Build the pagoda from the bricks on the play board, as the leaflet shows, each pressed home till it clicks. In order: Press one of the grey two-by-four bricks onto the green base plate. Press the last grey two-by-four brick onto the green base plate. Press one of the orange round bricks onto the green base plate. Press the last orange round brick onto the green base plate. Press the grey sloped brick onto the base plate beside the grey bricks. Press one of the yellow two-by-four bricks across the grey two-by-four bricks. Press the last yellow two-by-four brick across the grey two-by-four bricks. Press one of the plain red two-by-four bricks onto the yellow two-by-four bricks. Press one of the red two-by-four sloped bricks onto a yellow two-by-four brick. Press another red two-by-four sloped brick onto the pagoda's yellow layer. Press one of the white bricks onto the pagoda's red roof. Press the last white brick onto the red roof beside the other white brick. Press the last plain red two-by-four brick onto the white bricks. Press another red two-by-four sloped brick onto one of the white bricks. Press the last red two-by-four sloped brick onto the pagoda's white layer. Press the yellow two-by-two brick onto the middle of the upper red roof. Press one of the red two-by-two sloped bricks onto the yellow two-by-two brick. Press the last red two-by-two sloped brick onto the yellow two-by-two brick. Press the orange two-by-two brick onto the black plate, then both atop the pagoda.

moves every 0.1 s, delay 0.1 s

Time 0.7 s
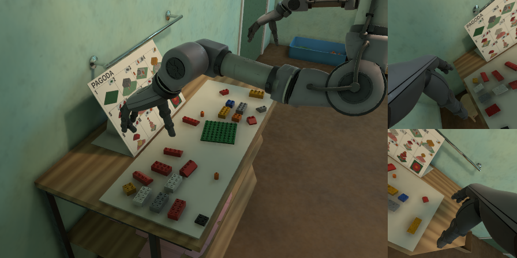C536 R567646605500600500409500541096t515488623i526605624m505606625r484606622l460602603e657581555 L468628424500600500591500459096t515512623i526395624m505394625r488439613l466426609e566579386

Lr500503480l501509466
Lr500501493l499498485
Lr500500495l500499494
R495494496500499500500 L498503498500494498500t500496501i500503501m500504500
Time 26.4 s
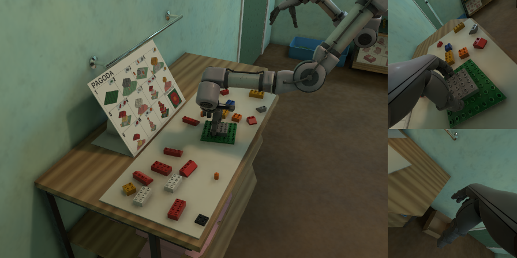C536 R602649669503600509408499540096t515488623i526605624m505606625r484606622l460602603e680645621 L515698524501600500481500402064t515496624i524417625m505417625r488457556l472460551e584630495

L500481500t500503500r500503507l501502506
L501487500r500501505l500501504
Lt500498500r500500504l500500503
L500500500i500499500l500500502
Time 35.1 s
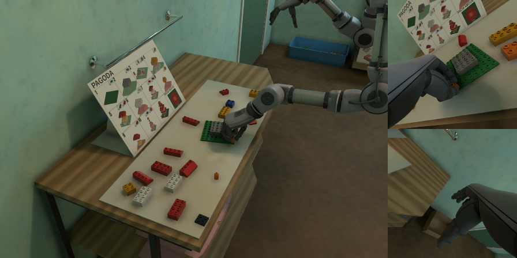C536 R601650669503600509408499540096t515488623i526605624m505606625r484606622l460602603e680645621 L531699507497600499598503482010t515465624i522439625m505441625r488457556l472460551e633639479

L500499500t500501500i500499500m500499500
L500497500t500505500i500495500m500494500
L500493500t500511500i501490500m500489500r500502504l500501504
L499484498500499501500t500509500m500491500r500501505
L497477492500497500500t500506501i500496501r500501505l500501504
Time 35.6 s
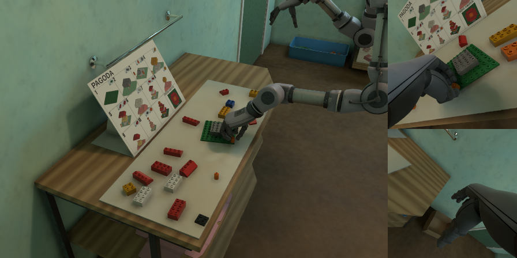C536 R602650669503600509408499540096t515488623i526605624m505606625r484606622l460602603e680645621 L531697507497600499598503482021t515470624i522434625m505435625r488457556l472460551e633638478

L490478474500492499500m500499501r500501505l500501504
L483483456501486499500i500501500r500501505l500501504
L479490445501482499500r500501504l500501504
L478495442500481499500l500501502
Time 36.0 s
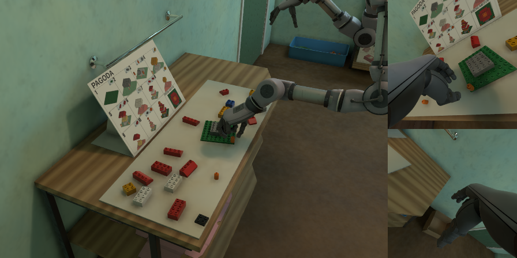C536 R602650669503600509408499540096t515488623i526605624m505606625r484606622l460602603e681645621 L527689497497600499600503493032t515476624i523430626m505430625r489459564l473461557e629633467

L478499444500481499500r500501501
L478502445500482499500
L481506450500484499500
L485510459500486500500
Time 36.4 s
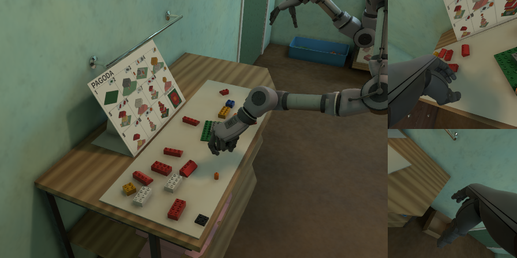C536 R602650669503600509408499540096t515488623i526605624m505606625r484606622l460602603e681645621 L518688473499600500598501520032t515476625i523430625m505430626r489460566l473462559e620623455

L490514472500490500500
L494515483500494500500
L497510493
hold
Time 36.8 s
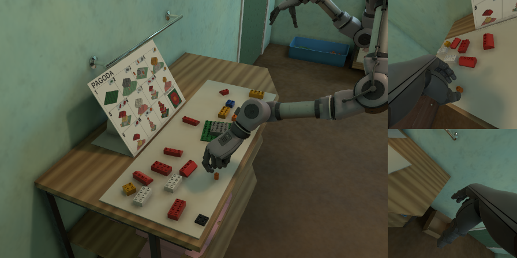C536 R602650669503600509408499540096t515488623i526605624m505606625r484606622l460602603e680645621 L513693460500600501594500534032t515476625i523430625m505430626r489460566l473462559e615623455

hold
hold
hold
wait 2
L500509501t500496500i500503500m500504500
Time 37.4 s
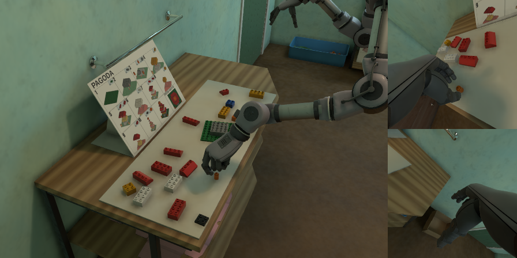C536 R602650669503600509408499540096t515488623i526605624m505606625r484606622l460602603e680645621 L513694460500600500594500535032t515476625i523430625m505430626r489460566l473462559e615623456

L501517501t500492500i499506500m500508500
L501517502t500490500i499509500m500510500
L500511501t500495500i499510500m500506500
L499505499t500496500i500505500m500506500
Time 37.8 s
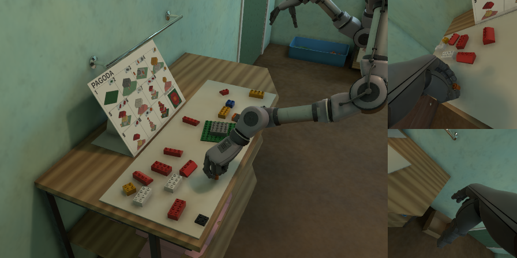C536 R602650669503600509408499540096t515488623i526605624m505606625r484606622l460602603e680645621 L514699460500600500594500535018t515469625i522436625m505437626r489460566l473462559e615626460

Lt500499500i500501500m500502500
L501501500t501489496i500504498m500506497r500500499l500500499
Lt502480493i499508497m500509495r500500497l500500497
hold
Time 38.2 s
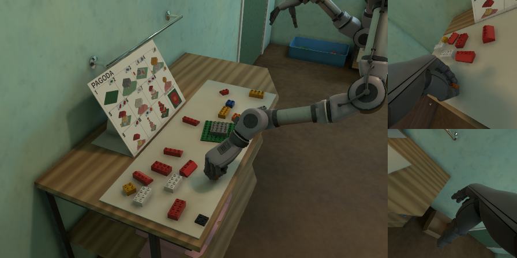C536 R602650669503600509408499540096t515488623i526605624m505606625r484606622l460602603e680645621 L513700460500600500594500535010t516466624i522441625m505441626r489460566l473462559e615627461

Lt501483494i499508497m500509496r500500497l500500498
Lt501484494r500500497l500500498
Lt501485494l500500498
L500499500r500500497l500500498
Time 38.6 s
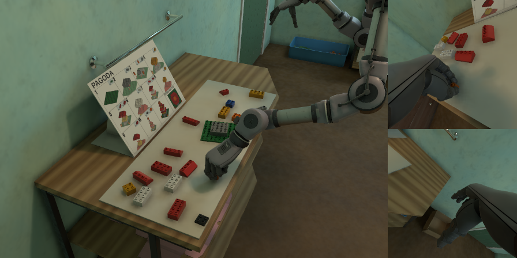C536 R602650669503600509408499540096t515488623i526605624m505606625r484606622l460602603e680645621 L513701460500600500594500535007t516464624i521441625m505442625r489460562l473462556e615627461

L500498500t500489496i500506498m500507497l500499498
L500495500500499500500r500499497l500499498
L500486502500497500500t500488496l500499498
L499477505500492500500r500499498l500499498
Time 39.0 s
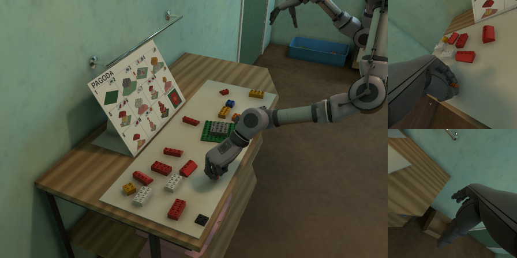C536 R602650669503600509408499540096t515488623i526605624m505606625r484606622l460602603e680645621 L514700460500600500594500535008t515464624i521442625m505442625r489460559l473462553e615627461

L497477514500478500500
L496482524500465499500t501485495i499507498m500508496r500499499l500499499
L495489531500458500500t501483494i499508497m500509496r500498499
L495492531499457500500t502481493i499509497m500510495
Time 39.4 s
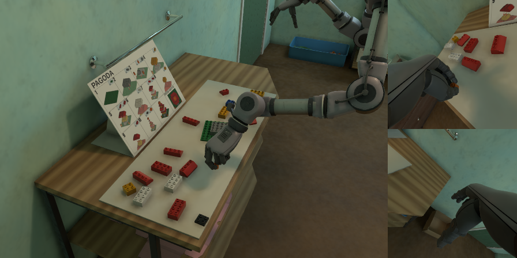C536 R602650668503600509408499540096t515488623i526605624m505606625r484606622l460602603e680645621 L513691465500600500580500560008t515464624i521442625m505442625r488459557l472460551e613629465

L496495527499460499500
L496497524499466499500t502482493
L497500519499473499500
L498502514499481499500
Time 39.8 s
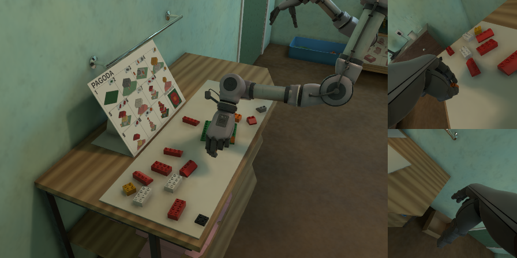C536 R602650669503599509408499540096t515488623i526605624m505606625r484606622l460602603e680645620 L511689476499600500535500594007t515464624i521442625m505442625r488457556l472460551e602637488

L499502508500489499500t501483494
L499501503500496500500
hold
hold
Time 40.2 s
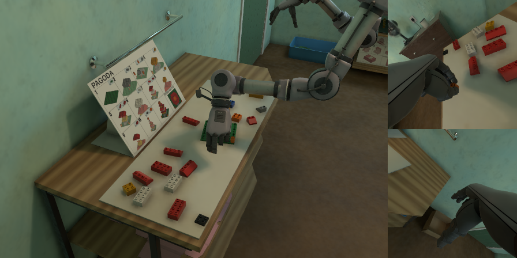C536 R601650669503600509408499540096t515488623i526605624m505606625r484606622l460602603e680645621 L510689480500600499517501599007t515464624i521442625m505442625r488457556l472460551e596637495

Lt501484494i499508497m500509496
B500493500
Lt501485495 B500481500
B500467500
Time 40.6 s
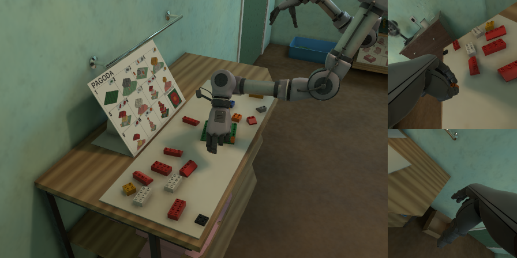C536 R602650669503600509408499540096t515488623i526605624m505606625r484606622l460602603e681645621 L510689480500600499517501599007t515464624i521442625m505442625r488457556l472460551e597637496

B500454500
B500445500
L501500501 B500438500
B500435500
